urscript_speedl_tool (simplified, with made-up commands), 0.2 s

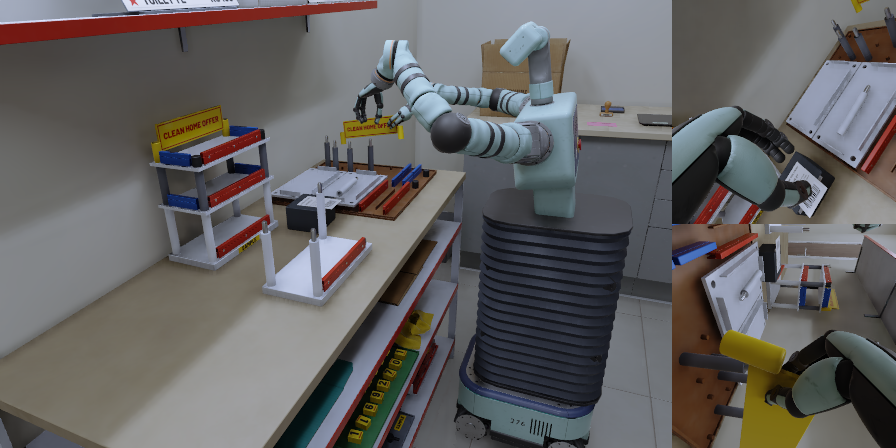R 192 449 1922, -69 67 28, -53 -20 -82, 0, tips 13 34 104, 18 44 105, 4 45 105. L 82 313 1431, 0 100 1, 76 1 -65, 31, tips 13 -18 104, 18 -61 105, 3 -62 106. Base. Camera 1507, -2 40 91, 100 5 0

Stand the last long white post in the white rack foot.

right: speedl(in_tool([0.044, -0.012, 0.113, -0.05, -0.27, -0.42]), a=5)
right: rq_move(255)
right: set_thumb([0.000, 0.000, 0.000])
right: set_index([0.000, 0.000, 0.000])
right: set_middle([0.000, 0.000, 0.000])
left: speedl(in_tool([0.000, 0.000, 0.000, 0.00, 0.00, 0.00]), a=5)
left: rq_move(156)
left: set_thumb([0.000, 0.000, 0.000])
left: set_index([0.000, 0.000, 0.000])
left: set_middle([0.000, 0.000, 0.000])
set_base([0.000, 0.000, 0.00])
